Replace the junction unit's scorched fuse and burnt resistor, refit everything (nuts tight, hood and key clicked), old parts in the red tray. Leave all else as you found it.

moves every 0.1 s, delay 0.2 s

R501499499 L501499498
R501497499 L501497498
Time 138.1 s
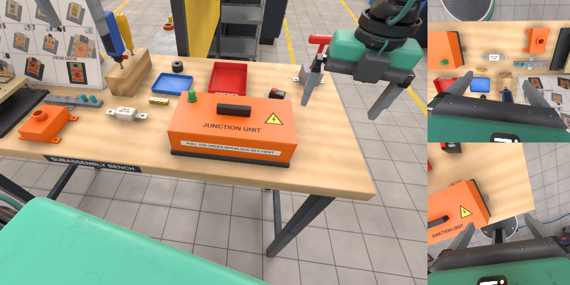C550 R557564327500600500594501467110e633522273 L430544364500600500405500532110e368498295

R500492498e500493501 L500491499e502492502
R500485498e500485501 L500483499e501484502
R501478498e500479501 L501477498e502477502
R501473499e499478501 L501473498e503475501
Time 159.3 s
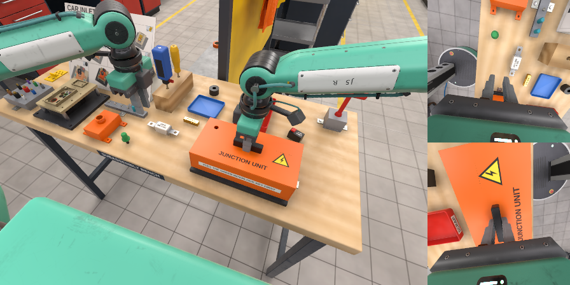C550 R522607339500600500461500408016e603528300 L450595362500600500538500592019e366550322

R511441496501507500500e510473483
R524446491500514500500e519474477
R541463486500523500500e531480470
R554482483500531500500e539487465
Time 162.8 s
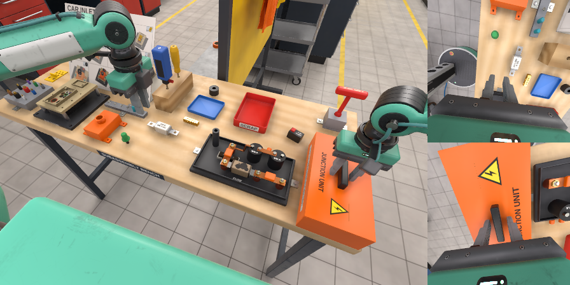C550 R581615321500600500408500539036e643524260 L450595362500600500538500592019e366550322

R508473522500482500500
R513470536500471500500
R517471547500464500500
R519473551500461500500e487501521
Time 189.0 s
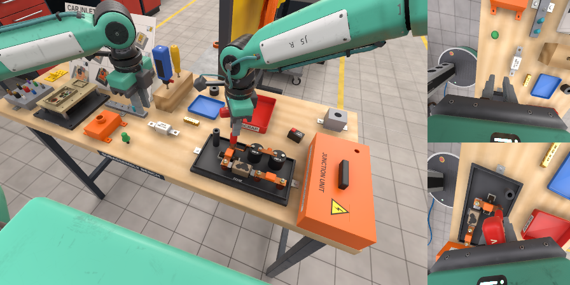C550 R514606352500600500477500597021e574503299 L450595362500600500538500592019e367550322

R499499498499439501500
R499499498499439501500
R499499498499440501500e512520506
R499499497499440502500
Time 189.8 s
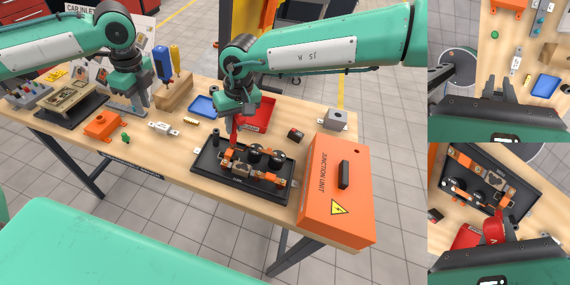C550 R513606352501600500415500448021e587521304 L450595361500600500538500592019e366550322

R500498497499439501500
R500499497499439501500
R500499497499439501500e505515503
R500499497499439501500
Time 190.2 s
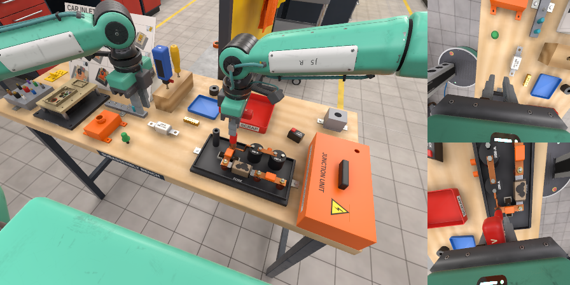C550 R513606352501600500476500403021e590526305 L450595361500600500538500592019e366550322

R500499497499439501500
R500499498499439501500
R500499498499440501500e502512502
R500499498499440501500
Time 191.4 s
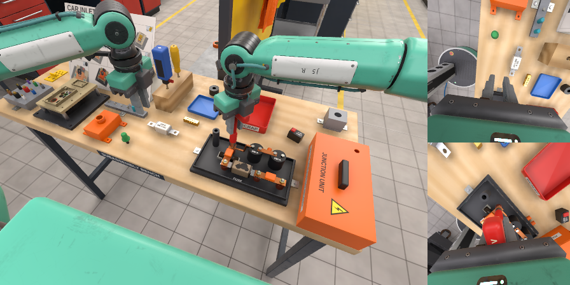C550 R513604352500600500582500558021e594538307 L450595362500600500538500592019e366550322

R500498498500559500500
R500499498500560500500e495490500
R500499498500560500500
R500498498500561500500
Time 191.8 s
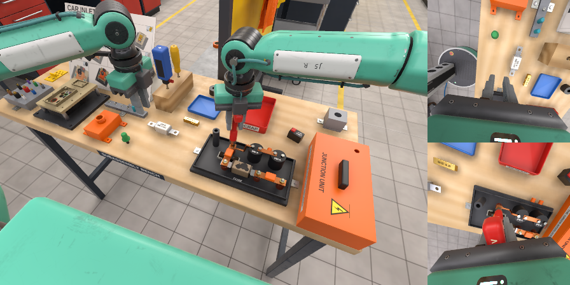C550 R513603352500600500599500484021e594534306 L450595362500600500538500592019e366550322

R500499498500561500500
R500498499501561500500e493487499
R500498499501561499500
R500498499500561500500
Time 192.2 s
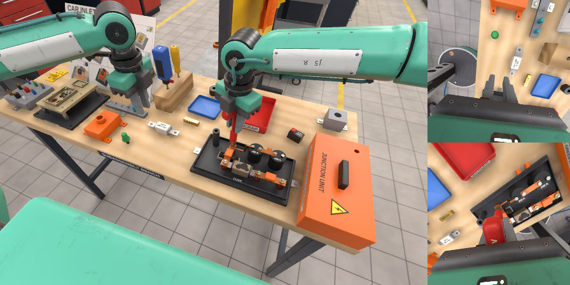C550 R513603351500600500550500413021e592529305 L450596362500600500538500592019e366550322

R500499499500560500500
R501499499500560500500e492486498
R501498499501561500500
R501498499501561500500
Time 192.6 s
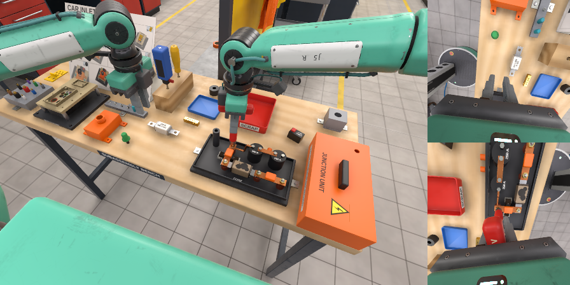C550 R513603352500600499475499403021e590526305 L450595362500600500538500592019e366550322

R500499499500561500500
R501499500500561500500e488485498
R501498499500561499500
R501497499500561499500
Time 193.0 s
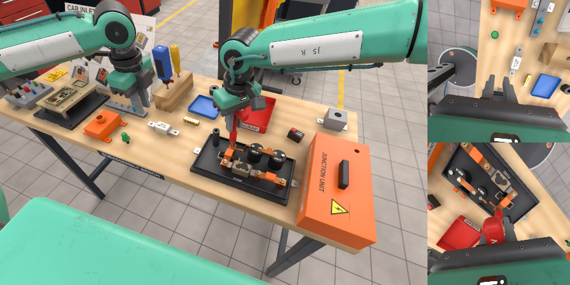C550 R513603352499600500409499459021e587519304 L450595362500600500538500592019e366550322

R501498498500561500500
R502499499501560500500e485483495
R502499499501560500500
R501498498500561500500
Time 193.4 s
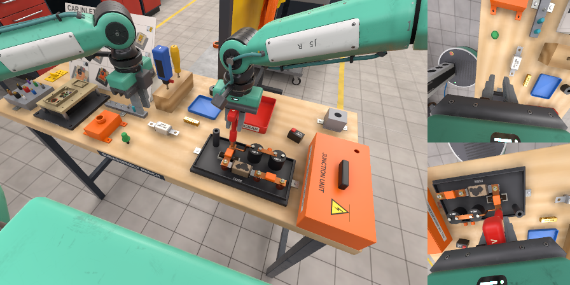C550 R513603352499600500411500545021e583511302 L450596362500600500538500592019e367550322

R501498498500561500500
R502499499500557499500
R502501498500536499500
R501503498500513500500
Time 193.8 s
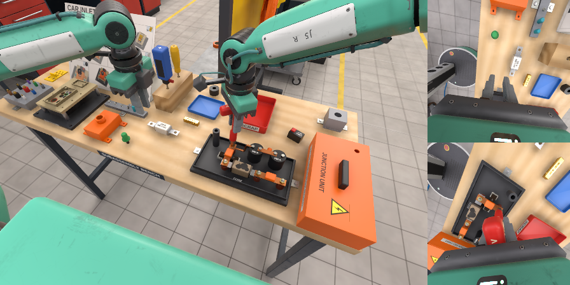C550 R513603352500600500478500598021e576503299 L450595362500600500538500592019e367550322

R501505498
R501505499
R501503499500500500500
hold
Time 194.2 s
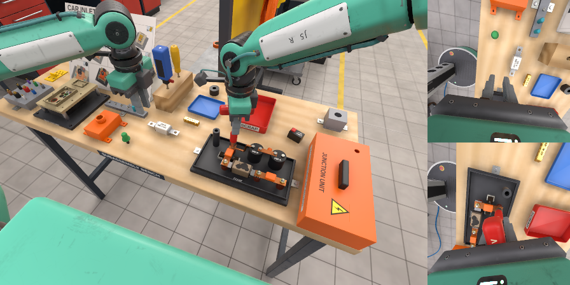C550 R513605352500600500499500600021e572501298 L450595362500600500538500592019e367550322

hold
hold
R500498498500476501500
R500498499500452501500
R499499499500441501500e517520508
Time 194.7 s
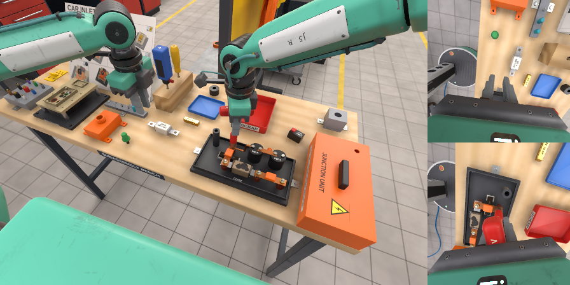C550 R513606352500600500500500600021e572502298 L450595362500600500538500592019e367550322

R499499499500440501500
R499499498500440501500
R499499498500440501500
R499499498500441501500
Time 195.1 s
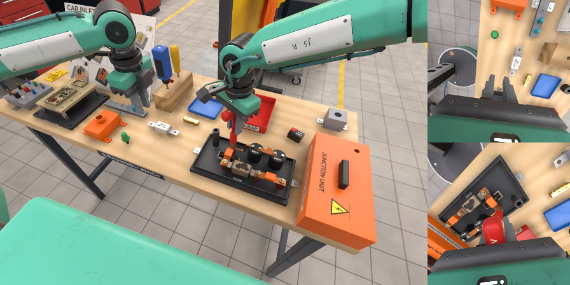C550 R513605352500600500422500563021e580510301 L450595362500600500538500592019e366550322

R499499498499441501500
R499499498499440501500e510520506
R499499497499440501500
R499499497500440502500
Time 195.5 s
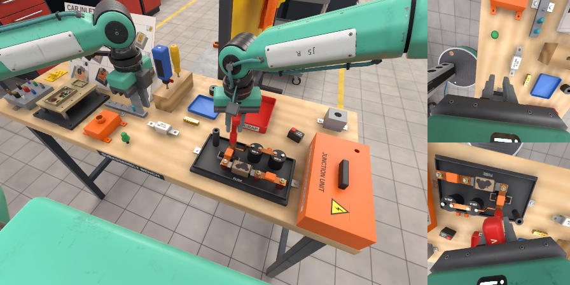C550 R513605352501600500402501481021e585518304 L450595362500600500538500592019e366550322

R500499497499440502500
R500499497499440501500e507516503
R500499497499440501500
R500499497499440501500
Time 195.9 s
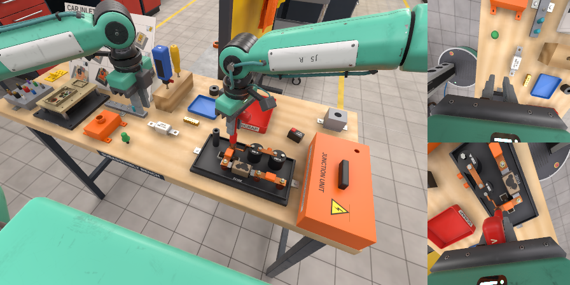C550 R513605352500600500452500412021e589524305 L450595362500600500538500592019e366550322

R500499497499441501500
R500499498499441501500e505513502
R500499498499440501500
R500498498499440501500
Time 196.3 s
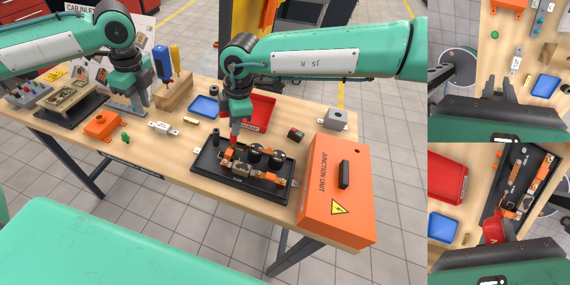C550 R513605352500600500526500403021e591529306 L450595361500600500538500592019e366550322

R501498498500440501500
R501498498500440501500
R501499498500440500500e500509502
R500499499500440500500
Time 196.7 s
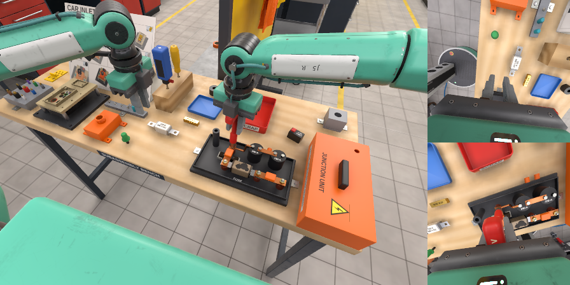C550 R513605352500600500591500458021e593534306 L450595362500600500538500592019e366550322

R500499499499444500500
R500499499499465501500
R501499499500487501500
hold
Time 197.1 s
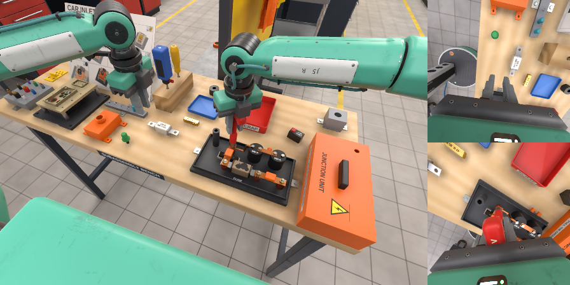C550 R513605352500600500591500541021e594538307 L450595362500600500538500592019e366550322

hold
R500493498
R500487498500501500500
R500483498500508500500
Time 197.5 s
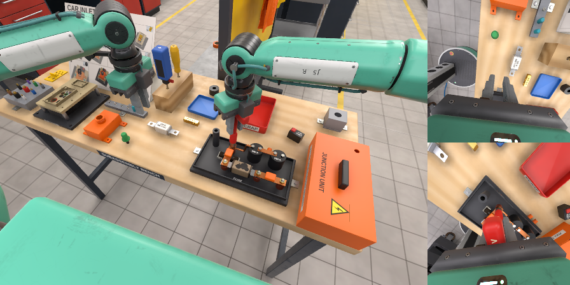C550 R513605352500600500586500551021e594538307 L450595362500600500538500592019e366550322

R500483497500518500500
R499487495500534500500e497486498
R498492493500548500500
R498495492500556500500
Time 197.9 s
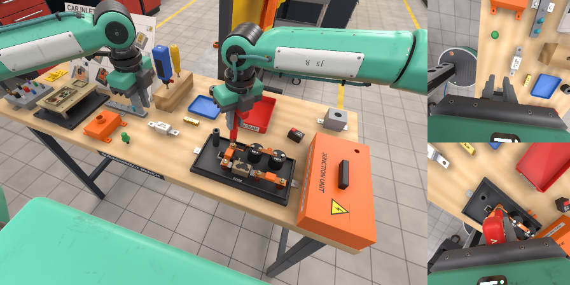C550 R513600351500600500592500540021e594535306 L450595362500600500538500592019e366550322

R498496492500558500500
R498496492500558500500e495486498
R498496492500557500500e495484497
R498496492500558500500
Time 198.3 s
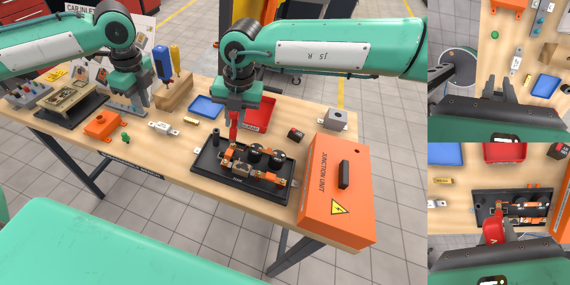C550 R512598349500600500594500465021e593529305 L450595362500600500538500592019e367550322

R498497492500558500500
R498497492500558500500
R498496492501557499500e492482496
R498496492501557499500e490479495
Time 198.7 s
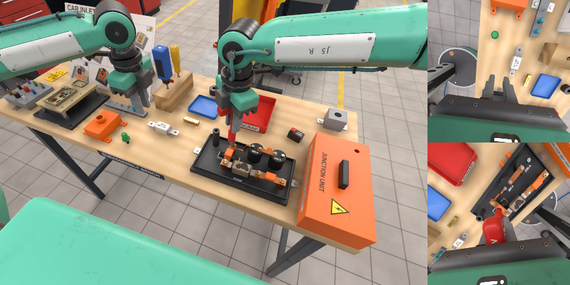C550 R511597346499600499536500407021e592523303 L450595362500600500538500592019e367550322

R497496492500558500500e490480495
R498496492500558500500e490481494
R498496493500558500500e489481494
R498497492501558500500e488480493
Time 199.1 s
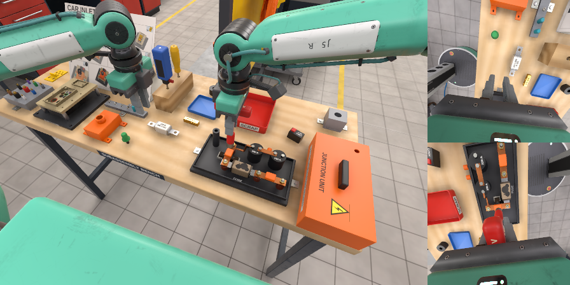C550 R510596343500600500454500411021e589514301 L450595362500600500538500592019e367550322

R498496492501558500500e486478492
R498496492500558500500e484478491
R498496492500558500500
R498497492500557499500
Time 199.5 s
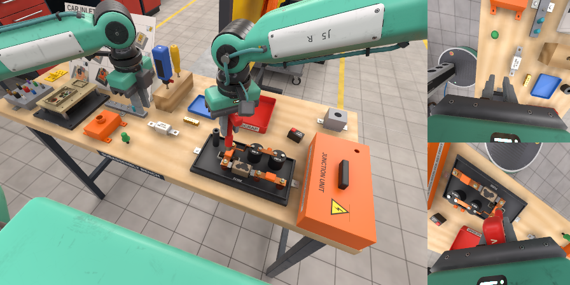C550 R508595341500600500403500475021e584505298 L450595362500600500538500592019e367550322

R499496492500556499500
R499496493500547500500
R499497495500535500500
R500498497500520500500
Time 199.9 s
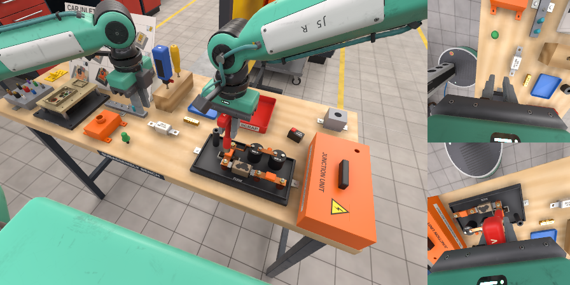C550 R507594338500600500417500555021e576495293 L450595362500600500538500592019e367550322

hold
hold
hold
R500506498
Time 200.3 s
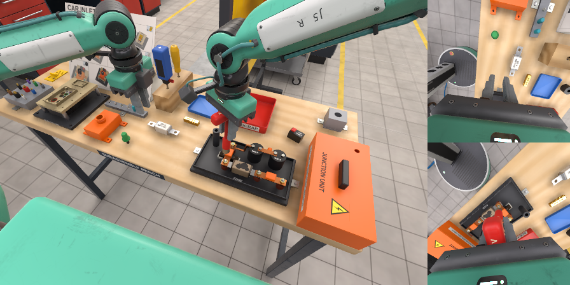C550 R507593337500600500440500580021e572491291 L450595362500600500538500592019e367550322

R500513498
R501518498
R501518499
R501518498
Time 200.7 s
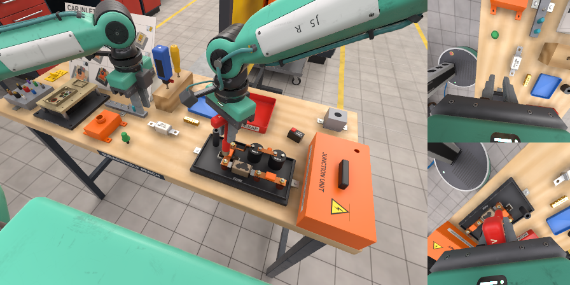C550 R507596337500600500440500580021e572492292 L450595362500600500538500592019e367550322

R501515498
R501511498
R501508498
R501504498
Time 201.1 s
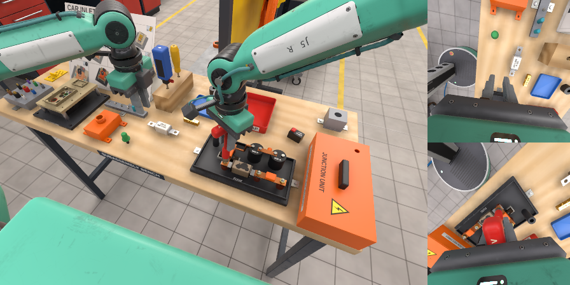C550 R507604337500600500440500580021e570496294 L450595362500600500538500592019e367550322

hold
hold
R500498499500476500500
R499498499500452501500e517518510
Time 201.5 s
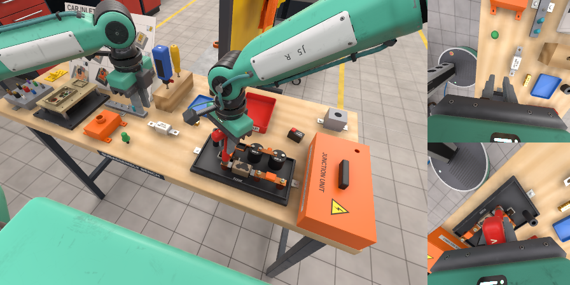C550 R507607337500600500440500580021e570496295 L450595362500600500538500592019e367550322

R500499499499442501500
R499499499499442501500
R499499499500442501500
R499499499500441501500
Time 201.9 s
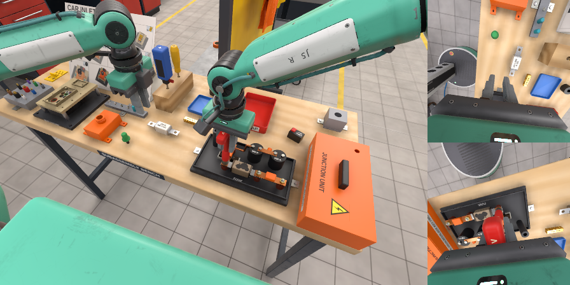C550 R507607337500600500407500536021e575502298 L450595362500600500538500592019e367550322

R499499498500441501500
R499499498500442502500e513521507
R499499498499442502500
R499499498499441501500
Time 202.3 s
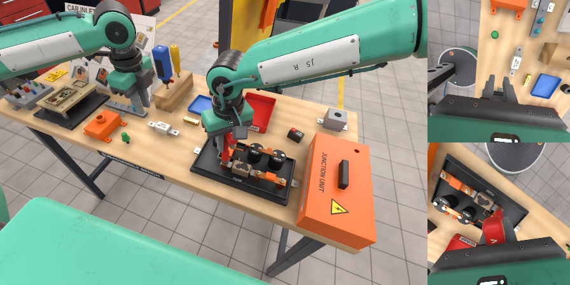C550 R506607337501600500412501453021e582511302 L450595362500600500538500592019e367550322

R499499498500441501500
R499499497500441501500e509517504
R500499497500442501500
R500499497499442501500
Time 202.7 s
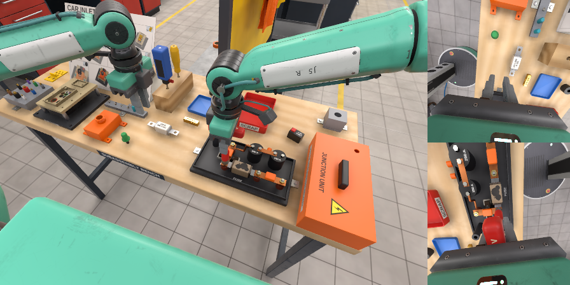C550 R506607337501600500477500403021e586519304 L450595362500600500538500592019e366550322

R500499498499441501500
R500499498499441501500e506515503
R500499498499441501500
R500498498500442501500
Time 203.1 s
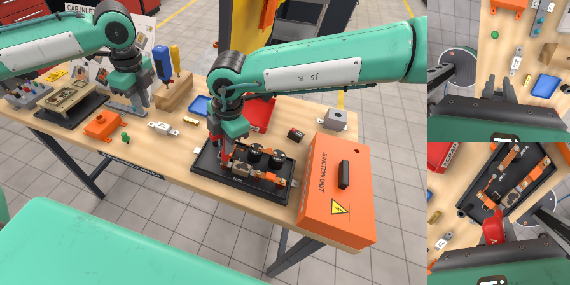C550 R506607337501600500559500419021e590525305 L450595362500600500538500592019e366550322

R501498498500442501500
R501498499500441501500e503512502
R501499499499441501500
R500498499500445501500
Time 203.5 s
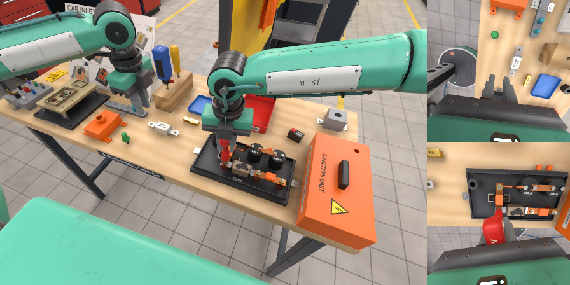C550 R507607336500600500600500491021e592531306 L450595362500600500538500592019e366550322

R500493499500465501500
R500489499500491500500
R499490499501523500500e499490498
R500496498501547500500e497488498
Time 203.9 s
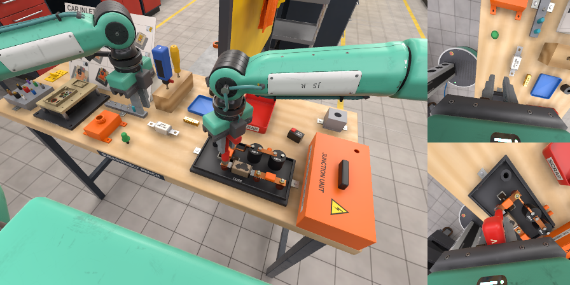C550 R507606336500600500580500560021e593535306 L450596362500600500538500592019e366550322

R500499498500558500500e495489499
R500499498500560500500
R500498498500561500500
R500498499500561500500e494487498
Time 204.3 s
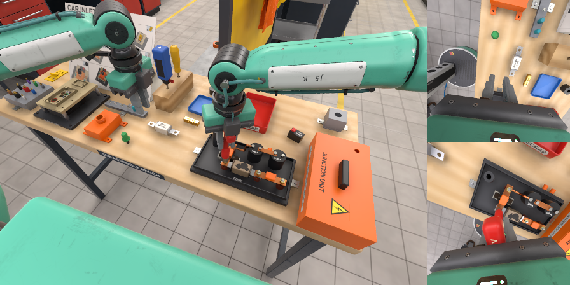C550 R507604336500600500600500509021e592530306 L450595362500600500538500592019e367550322

R500499499500561500500
R500498499501561500500
R500498499501561500500e493485497
R501498500500560500500
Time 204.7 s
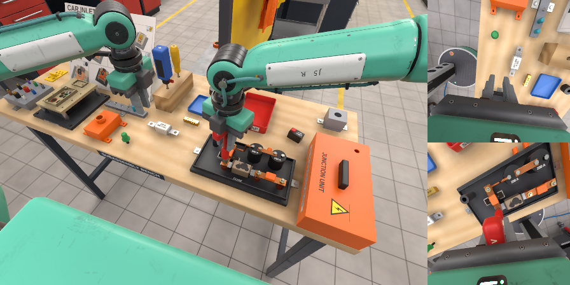C550 R506604337500600499570499428021e590524305 L450595362500600500538500592019e367550322

R501499499500560500500e491483496
R501499499500561500500
R501498499501561500500
R501498500501561500500e488482495
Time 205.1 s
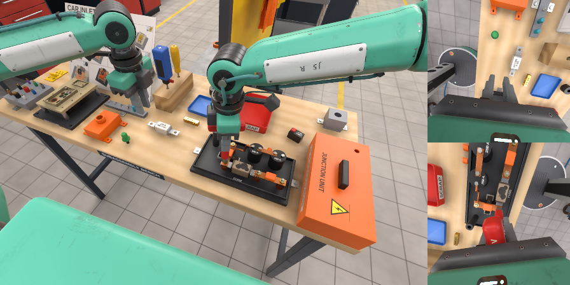C550 R506604337500600499478499403021e586515302 L450595362500600500538500592019e366550322

R501499499500561500500
R501499499500561500500e484480494
R502498499500560500500
R502498499500560499500
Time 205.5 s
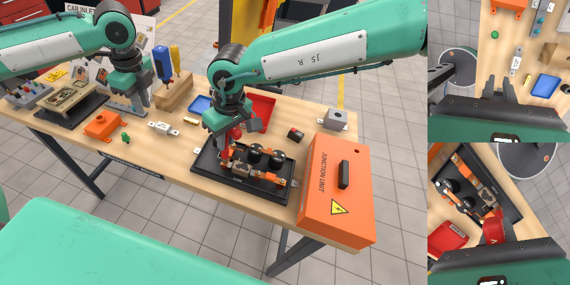C550 R506604337499600500415499447021e583509301 L450595362500600500538500592019e367550322

R502499498500561499500e479480491
R502498498500561500500
R501498498500561500500
R501498498500561500500
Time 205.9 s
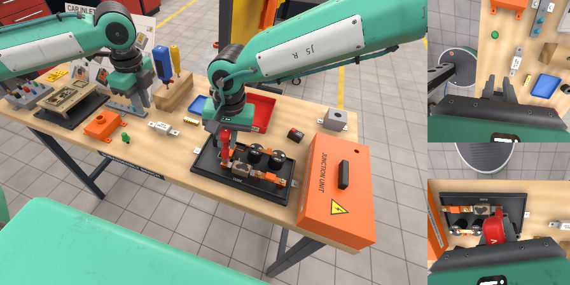C550 R507604337500600500405500532021e575500297 L450596362500600500538500592019e367550322

R501498498500560499500e478485491
R501499498500556499500e482490493
R501501498500536500500
R501503498500514500500
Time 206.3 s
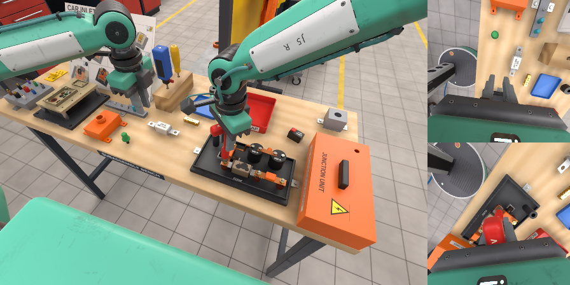C550 R507604337500600500465500594021e566492292 L450595362500600500538500592019e367550322

R501505499
R501506499
hold
R500500498
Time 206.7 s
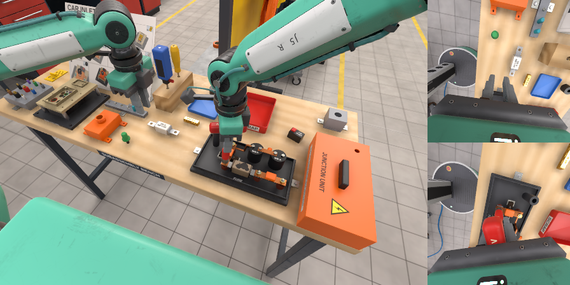C550 R507605337500600500497500600021e562491291 L450595362500600500538500592019e367550322

hold
hold
R501499499500476501500
R500499499500451501500
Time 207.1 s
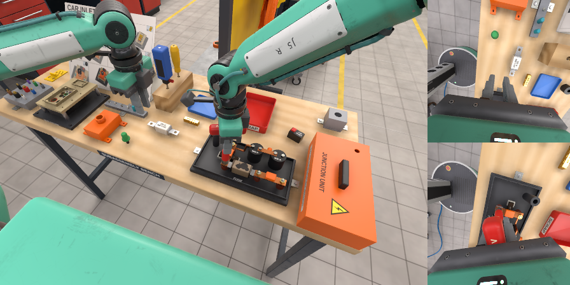C550 R507606337500600500497500600021e562491292 L450595362500600500538500592019e367550322

R500499499500440501500
R500499500500439501500
R499499499500439501500
R499499499500439501500
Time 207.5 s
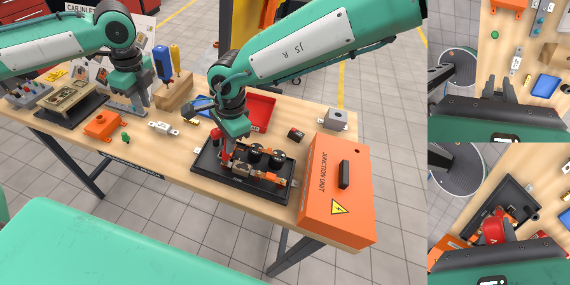C550 R507606337500600500444500583021e569496295 L450595362500600500538500592019e367550322

R499499499500439502500
R499499499499440502500
R499499498499440501500
R498499498500439501500e512521508
